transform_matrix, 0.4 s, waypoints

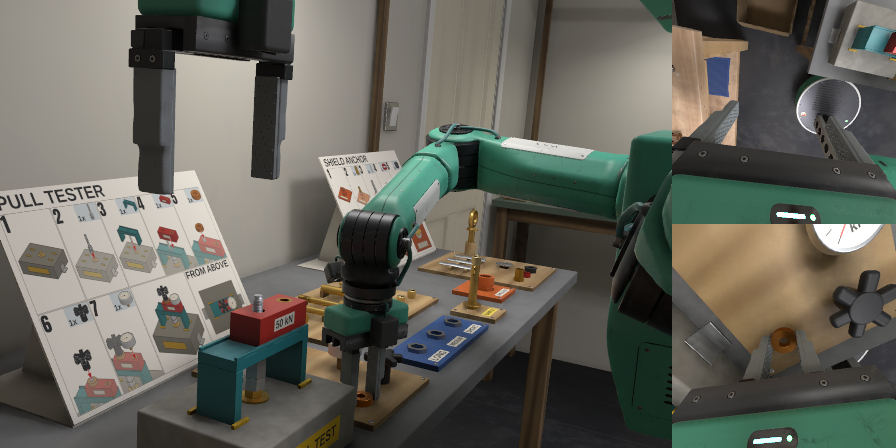R 449 42 15, 0 0 -100, -39 -92 0, 31. L 377 475 348, 0 0 -100, 0 -100 0, 110. Camera 83 871 403, 45 -88 -18, -88 -46 6
right matrix: 0.922 -0.387 -0.001 0.449 -0.387 -0.922 -0.001 0.042 -0.001 0.001 -1.000 0.015; gripper: 0.031
left matrix: 1.000 0.000 -0.002 0.377 0.000 -1.000 -0.002 0.475 -0.002 0.002 -1.000 0.348; gripper: 0.110

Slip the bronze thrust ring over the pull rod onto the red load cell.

right matrix: 0.922 -0.386 0.000 0.451 -0.386 -0.922 0.001 0.047 0.000 -0.001 -1.000 0.073; gripper: 0.000
left matrix: 1.000 0.002 -0.002 0.376 0.002 -1.000 -0.002 0.475 -0.002 0.002 -1.000 0.349
